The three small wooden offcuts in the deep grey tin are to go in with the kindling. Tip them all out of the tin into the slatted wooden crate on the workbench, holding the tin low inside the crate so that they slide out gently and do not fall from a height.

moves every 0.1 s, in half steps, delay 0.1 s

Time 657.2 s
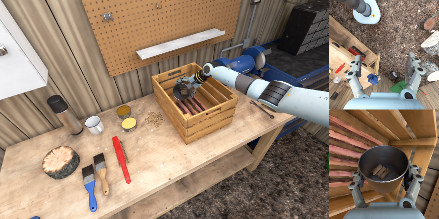C545 R516661444443576533440435546096e588604358 L496568172500600500466500406104e554490122

R515536522528486478500
R510516525528486478500
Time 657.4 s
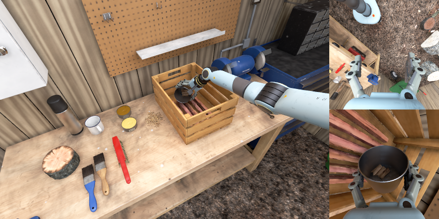C545 R517665446446576536434435539096e587604357 L495568172500600500466500406104e554490122

R508498527528486480500
R506492524527488482500
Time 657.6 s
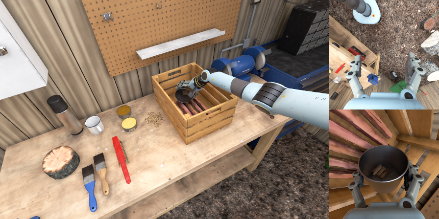C545 R518666448450576541428437529096e584604357 L496568172500600500466500406104e554490122

R507490522525488484500
R503492519522488485500
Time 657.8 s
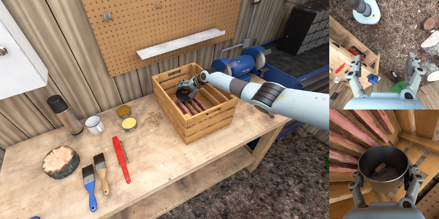C545 R519665451452575546423439520096e583603357 L495568172500600500466500406104e554490122

R504492517521488485500
R502494517521490485500
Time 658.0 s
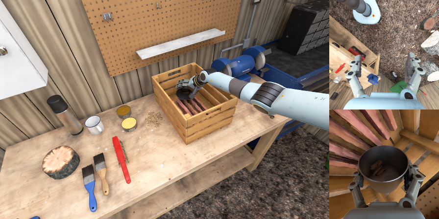C545 R519664453455574550418443510096e582603357 L496568172500600500466500406104e554490122

R502494515520490487500
R503494513520490487500
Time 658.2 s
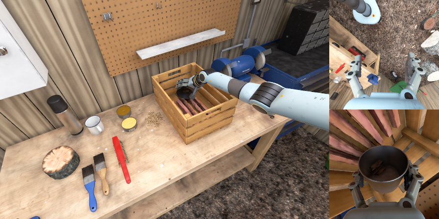C545 R519664455457572554415447503096e581603356 L495568172500600500466500406104e554490122

R505496512520490487500
R505496512521490485500
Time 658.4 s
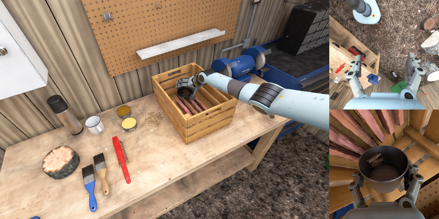C545 R520663456458571556413450498096e581603356 L495568172500600500466500406104e554490122

R505496512520490487500
R505494512520490487500
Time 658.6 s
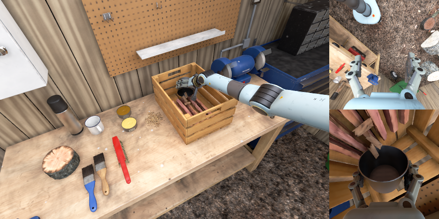C545 R520663457459569560411455492096e582604356 L496568172500600500466500406104e554490122

R506496510520490487500
R506498510521490485500
